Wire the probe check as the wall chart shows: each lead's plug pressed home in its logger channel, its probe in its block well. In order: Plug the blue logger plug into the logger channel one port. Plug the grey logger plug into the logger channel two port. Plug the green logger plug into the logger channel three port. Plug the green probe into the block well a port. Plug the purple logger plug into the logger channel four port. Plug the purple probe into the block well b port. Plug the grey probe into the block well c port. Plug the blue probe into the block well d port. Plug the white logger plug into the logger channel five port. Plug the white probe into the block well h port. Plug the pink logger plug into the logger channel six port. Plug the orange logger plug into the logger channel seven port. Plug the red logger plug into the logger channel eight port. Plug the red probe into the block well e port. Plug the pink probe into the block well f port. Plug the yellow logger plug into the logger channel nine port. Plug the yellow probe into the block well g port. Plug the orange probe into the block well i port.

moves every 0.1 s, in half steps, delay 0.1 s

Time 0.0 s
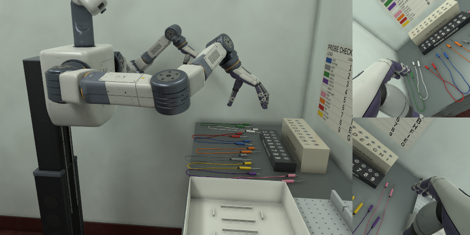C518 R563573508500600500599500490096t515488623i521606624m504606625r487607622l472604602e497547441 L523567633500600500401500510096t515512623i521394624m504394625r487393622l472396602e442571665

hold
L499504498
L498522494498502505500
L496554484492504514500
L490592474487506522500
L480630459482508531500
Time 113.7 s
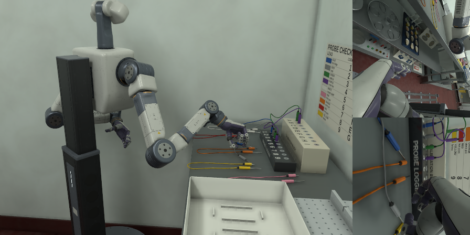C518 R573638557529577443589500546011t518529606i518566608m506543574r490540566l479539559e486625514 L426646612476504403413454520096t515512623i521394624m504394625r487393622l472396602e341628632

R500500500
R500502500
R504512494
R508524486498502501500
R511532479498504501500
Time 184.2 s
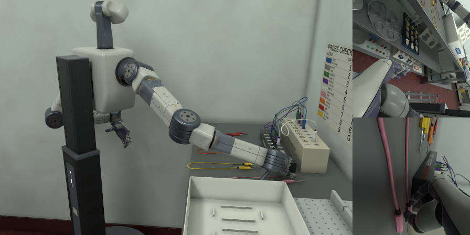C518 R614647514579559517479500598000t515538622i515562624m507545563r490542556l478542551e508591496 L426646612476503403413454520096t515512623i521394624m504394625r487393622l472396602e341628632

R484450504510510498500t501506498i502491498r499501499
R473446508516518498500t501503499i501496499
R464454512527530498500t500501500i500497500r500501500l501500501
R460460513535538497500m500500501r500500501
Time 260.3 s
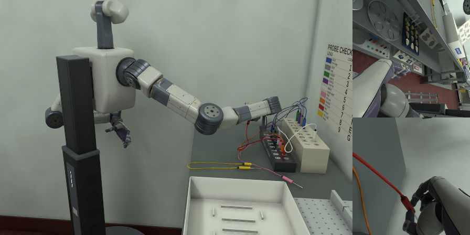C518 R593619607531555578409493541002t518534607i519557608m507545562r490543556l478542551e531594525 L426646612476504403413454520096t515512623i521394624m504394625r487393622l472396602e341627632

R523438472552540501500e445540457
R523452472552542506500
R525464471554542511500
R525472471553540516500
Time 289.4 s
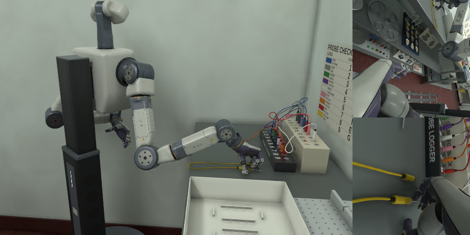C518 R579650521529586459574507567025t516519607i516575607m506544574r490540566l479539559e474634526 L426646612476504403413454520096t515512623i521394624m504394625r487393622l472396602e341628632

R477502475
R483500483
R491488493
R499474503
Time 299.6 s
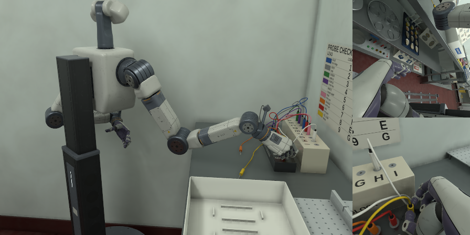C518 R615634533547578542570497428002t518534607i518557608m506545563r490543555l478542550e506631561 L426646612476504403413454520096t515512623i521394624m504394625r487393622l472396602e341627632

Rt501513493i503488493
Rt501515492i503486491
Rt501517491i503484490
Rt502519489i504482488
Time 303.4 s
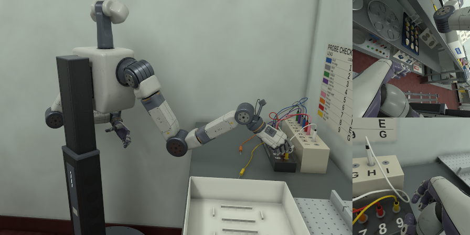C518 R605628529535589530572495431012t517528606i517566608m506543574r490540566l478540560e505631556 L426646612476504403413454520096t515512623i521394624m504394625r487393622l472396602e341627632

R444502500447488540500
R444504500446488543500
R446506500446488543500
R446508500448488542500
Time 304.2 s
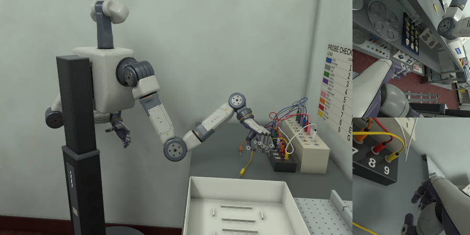C518 R582630526486592463586493449012t517528606i517566608m506543574r490540566l478540560e500631540 L426646612476504403413454520096t515512623i521394624m504394625r487393622l472396602e341627632

R448518499453490538500e479508489
R454526499459492533500e471518514
R464532501469494525500e468524528
R477530501479496517500e472520526
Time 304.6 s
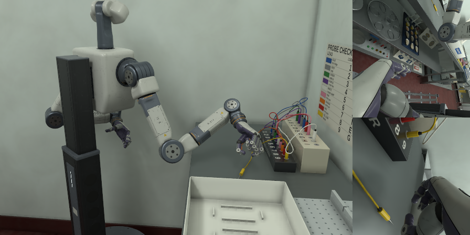C518 R572633524470571436590499456012t517528606i517566608m506543574r490540566l478540560e496632537 L426646612476504403413454520096t515512623i521394624m504394625r487393622l472396602e341628632

R487530501488498509500e477516524
R496520500e486510518
Re493504509
hold
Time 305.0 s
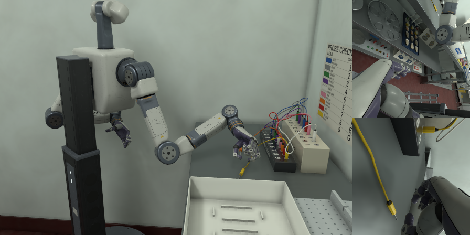C518 R569637524467564431590500457012t517528606i517566608m506543574r490540566l478540560e492636542 L426646612476504403413454520096t515512623i521394624m504394625r487393622l472396602e341628632

R502500499
hold
R499502498
R498512494500498500500e487508511
R494524491e475514523
R491532488498496501500e471514520
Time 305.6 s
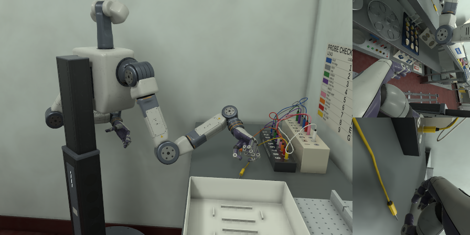C518 R569638524468565431591500458012t517528606i517566608m506543574r490540566l478540560e491636542 L426646612476504403413454520096t515512623i521394624m504394625r487393622l472396602e341628632

R491534488498496501500e472508505
R494534491
R499532496
R500528500
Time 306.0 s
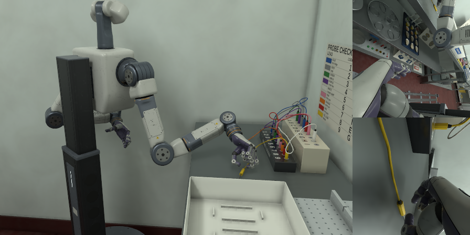C518 R568644521469564430591500460012t517528606i517566608m506543574r490540566l478540560e486638545 L426646612476504403413454520096t515512623i521394624m504394625r487393622l472396602e341628632

R501524502
R500518500
R500514500
R500508500
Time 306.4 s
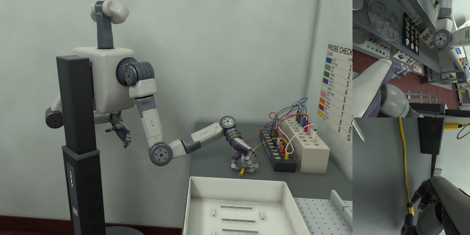C518 R568649522469564430591500460012t517528606i517566608m506543574r490540566l478540560e484638545 L426646612476503403413454520096t515512623i521394624m504394625r487393622l472396602e341628632

hold
Rt500500501
Rt501500501i500499500
hold
R500504500t501505501i501495500
R500502500
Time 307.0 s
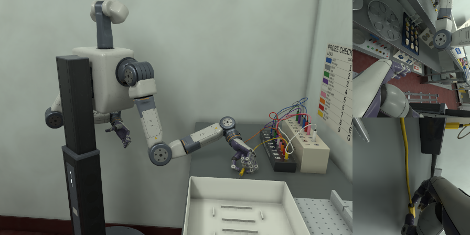C518 R568649522469564430591500460011t517528606i517566608m506543574r490540566l478540560e484638545 L426646612476504403413454520096t515512623i521394624m504394625r487393622l472396602e341628632

Rt501504500i501495500
Rt501502500i501495500
R500502500i500495500
Rt500498500i500495500
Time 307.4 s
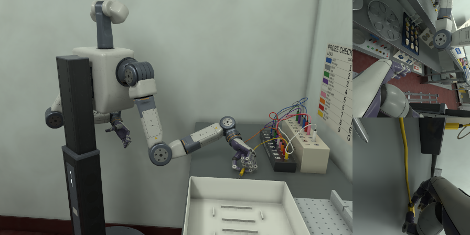C518 R568649522469564430591500460005t517533606i518561608m506543574r490540566l478540560e484639545 L426646612476504403413454520096t515512623i521394624m504394625r487393622l472396602e341628632

Ri500499500
Rt501506496i501494496m500500499r500500499l501500499
Rt502516492i503486491m500500497r500500497l501500497
Rt503521489i504482488
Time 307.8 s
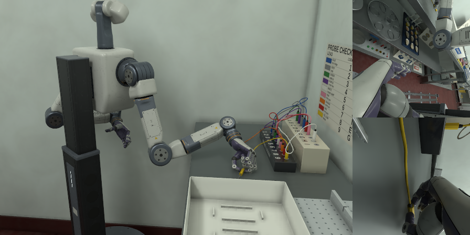C518 R568649522469564430591500460004t517532606i518558607m506543574r490540566l478540560e484639545 L426646612476504403413454520096t515512623i521394624m504394625r487393622l472396602e341628632

Rt502517491i503484490m500500497r500500497
Rt503519489i504482488m500500497r500500497l501500498
Rm500500497l501500498
Rt503520488i504481487m500500497r500500497l500500498
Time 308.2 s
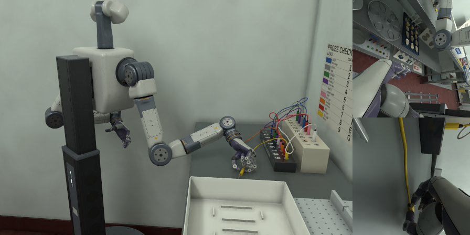C518 R568649522469564430591500460002t518534606i519558607m506543570r490540562l479540556e484638545 L426646612476504403413454520096t515512623i521394624m504394625r487393622l472396602e341628632

R499496498m500500497r500500497l500500498
R499488498
R499470498502498499500t502518489i504482488m500500497r500501497l500501498
R501448502500496496500t501514492i503486492m500500497l500501498
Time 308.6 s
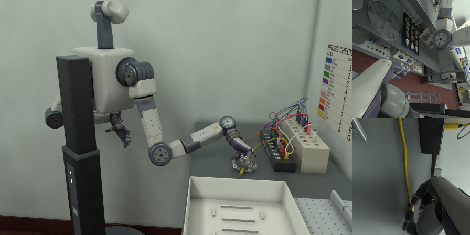C518 R568648522469564430591500460002t518534607i518557608m507543566r490540559l479540554e484638545 L426646612476504403413454520096t515512623i521394624m504394625r487393622l472396602e341628632

R504422505500492489500t500509495i502490495r500501498l500501498
R509402507501484480500i502491495m500501498r500501498l500501498
R521386509503476469500e511492474
R530378510502468461500m500501499r500502499l500501499e511490468
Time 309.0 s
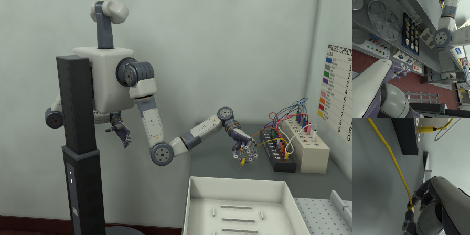C518 R569635522477566429593494465002t518534607i519557608m507544563r490541557l478541551e486638544 L426646612476503403413454520096t515512623i521394624m504394625r487393622l472396602e341628632

R537376511502464456500e511488468
R539378513506462455500t500511494i501489494r499502500e512488470
R544388513512460459500t500513492i502487492
R550400513518458463500t501516491i503485491
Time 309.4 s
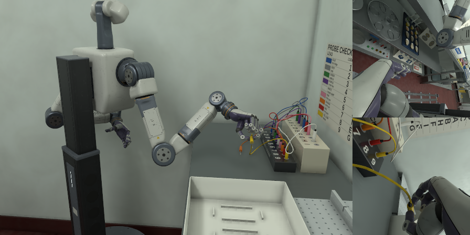C518 R577612525512570429594469486002t518534607i518557608m507545563r490543556l478542550e488636538 L426646612476504403413454520096t515512623i521394624m504394625r487393622l472396602e341628632

R556416510526454468500t502517489i504483489
R562430510533452474500t502519488i503482487
R566442511541454484500t502520487i503481486
R571452511546458493500
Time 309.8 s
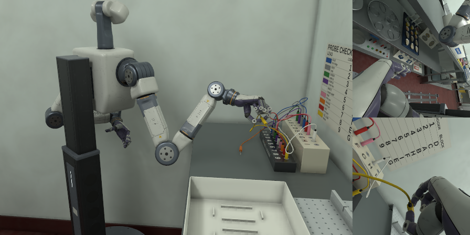C518 R588595528545573450587450506002t518534607i519557608m507545563r490543556l478542550e494632534 L426646612476503403413454520096t515512623i521394624m504394625r487393622l472396602e341628632

R577460511553462503500
R582470511556468512500
R582478511559476520500
R584482512560482526500
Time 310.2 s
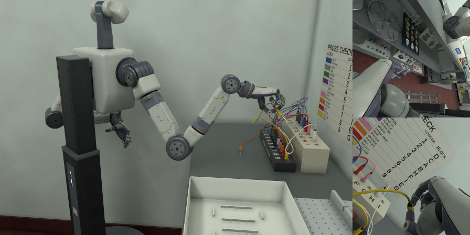C518 R603587532553584488585448510002t517534606i519557608m507545563r490543556l478542550e508624532 L426646612476503403413454520096t515512623i521394624m504394625r487393622l472396602e341628632

R587486513559490531500
R587488513559498535500
R588488515558504538500
R589486514557508540500
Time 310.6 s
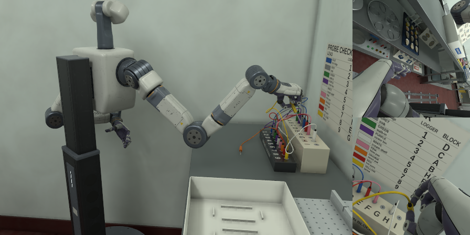C518 R618584536536590526593462500002t517534606i519557608m507545563r490543556l478542550e524610534 L426646612476503403413454520096t515512623i521394624m504394625r487393622l472396602e341628632

R590486516551512538500
R588488517545512534500
R578496519536512527500
R566506515524508518500
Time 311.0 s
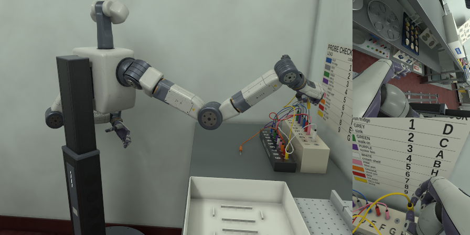C518 R634581540517582554598489486002t517534606i519557608m507545563r490543556l478542550e538591536 L426646612476503403413454520096t515512623i521394624m504394625r487393622l472396602e341628632

R547512511513506510500
R531514507
R515512505
Rt502516490i502484489
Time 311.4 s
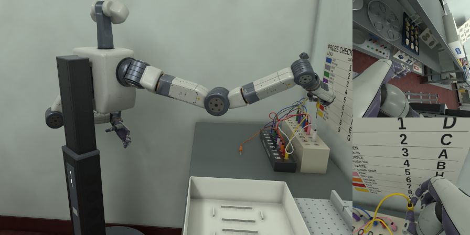C518 R644581543512577563598499482002t517534606i519557608m507545563r490543556l478542550e543579538 L426646612476503403413454520096t515512623i521394624m504394625r487393622l472396602e341628632

Rt502512494i502488493m500501499r500501499
Rt502509495i501491494
R500500500i499491494
hold
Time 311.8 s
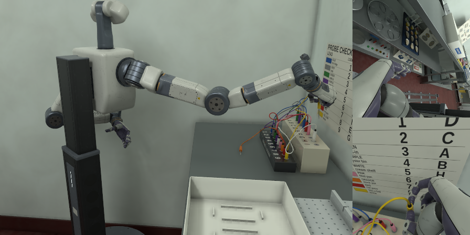C518 R645582543513577563598499481001t517535606i524556608m507545562r490544555l478542550e543579538 L426646612476504403413454520096t515512623i521394624m504394625r487393622l472396602e341628632

hold
hold
hold
Rm500499501r500499500
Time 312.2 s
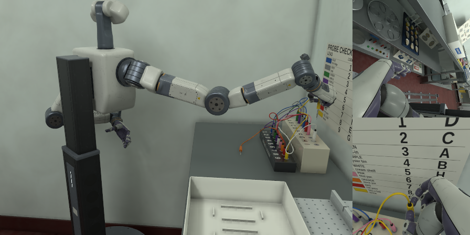C518 R645582543513577563598499481003t518534606i519557608m507546562r490544555l478542550e543579538 L426646612476504403413454520096t515512623i521394624m504394625r487393622l472396602e341628632

hold
hold
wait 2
R502502510504492499500
R504506520506484498500
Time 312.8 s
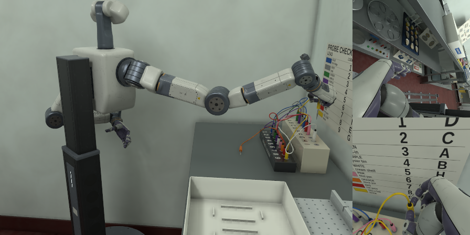C518 R645582543512577563598499482002t518534606i519557608m507545563r490543555l478542550e543579538 L426646612476504403413454520096t515512623i521394624m504394625r487393622l472396602e341628632

R506510532507474497500
R508514538509472496500
R506528532509476496500
R502542521506486498500t501510495i501490495
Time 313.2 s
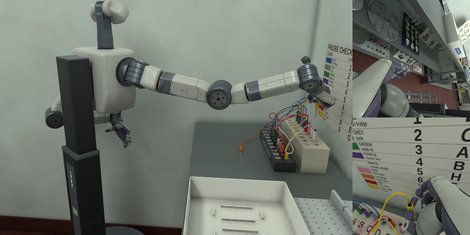C518 R645584549503573568600498498002t518534606i519557608m507545563r490543555l478542550e544573539 L426646612476503403413454520096t515512623i521394624m504394625r487393622l472396602e341628632

R500554506t501509495i501491495
R501556502
R500556500
R500550500
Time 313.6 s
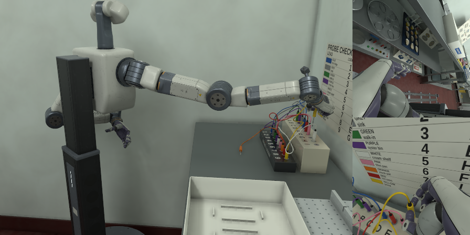C518 R645594551501572569600497502002t518534606i518557608m507545563r490543555l478542550e544574539 L426646612476504403413454520096t515512623i521394624m504394625r487393622l472396602e341628632

R500540500
R500530500
R500518500
hold
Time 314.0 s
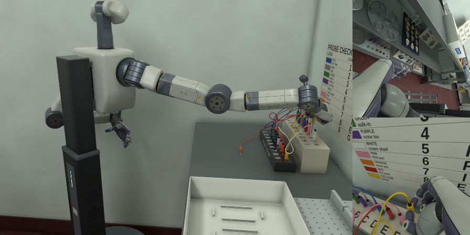C518 R645601551501572569600497502002t518534606i518557608m507545563r490543555l478542550e543577539 L426646612476504403413454520096t515512623i521394624m504394625r487393622l472396602e341628632

hold
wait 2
R500500500501498497500
R497502499500498496500
R497504499502498495500
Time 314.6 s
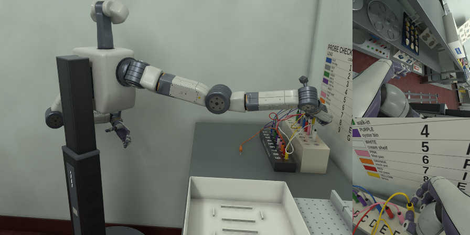C518 R645602551501572569600497502002t518534606i518557608m507545563r490543555l478542550e543577539 L426646612476504403413454520096t515512623i521394624m504394625r487393622l472396602e341628632

R497504499502500495500
R500506500
R500510500
R501512502
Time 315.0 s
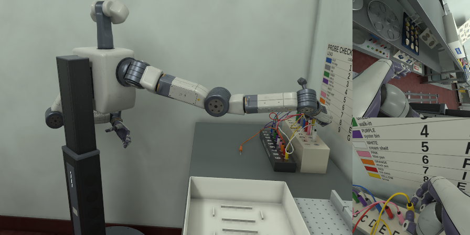C518 R645603551503571570600493502002t518534606i518557608m507545563r490543555l478542550e542580539 L426646612476504403413454520096t515512623i521394624m504394625r487393622l472396602e341628632

R501514502
R500512500
R500510500
R500506500
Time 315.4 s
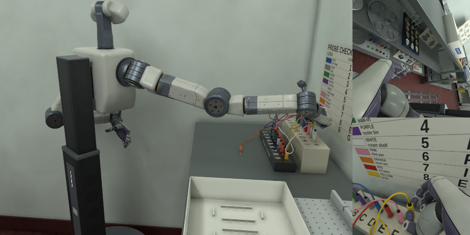C518 R645605551503571570600494502002t518534606i518557608m507545563r490543555l478542550e542581539 L426646612476504403413454520096t515512623i521394624m504394625r487393622l472396602e341628632

hold
hold
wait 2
R500506500
R500514500
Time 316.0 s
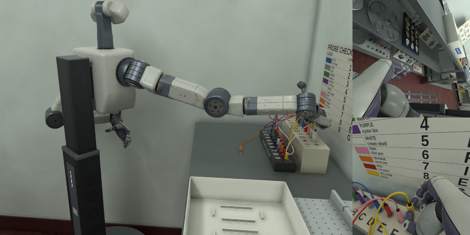C518 R645606551503571570600494502002t518534606i518557608m507545563r490543555l478542550e542581539 L426646612476504403413454520096t515512623i521394624m504394625r487393622l472396602e341628632

R500518500
R500516500
R500510500
hold
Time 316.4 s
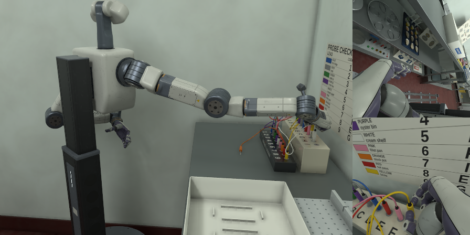C518 R645609551503571570600494502002t518534606i518557608m507545563r490543555l478542550e542581539 L426646612476504403413454520096t515512623i521394624m504394625r487393622l472396602e341628632

hold
hold
Rt500509496i502491496m500500501r500500501l500500501
Rt500504498i501498498m500499505r500499502l501498503
Rt499498500i499505499m500498508r500498506l501497505
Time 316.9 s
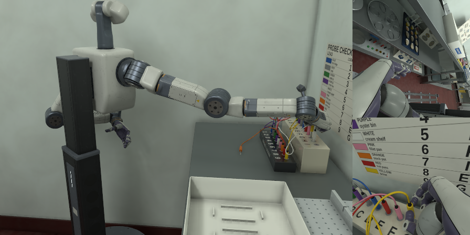C518 R645609551503571570600494502002t518534606i519557608m507545563r490543555l478542550e542581539 L426646612476504403413454520096t515512623i521394624m504394625r487393622l472396602e341628632

Rt500495502i499507500m500500507r500498509l501498507
Rt499494502i498507500m500500507r500498509
Rt499497500i499504500m499501506r500499507l500500504
R501504502t500499499m499500505r500500505
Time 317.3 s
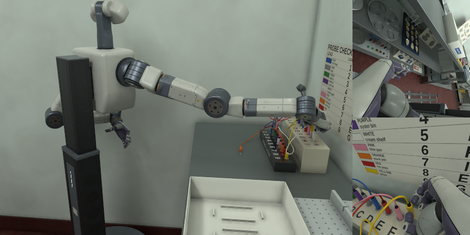C518 R645609551503571570600493502009t518530608i518564608m507544571r490540563l479539557e542581539 L426646612476504403413454520096t515512623i521394624m504394625r487393622l472396602e341628632

Rm500500504r500501505
Ri500499500m500500503
hold
Rr500501502
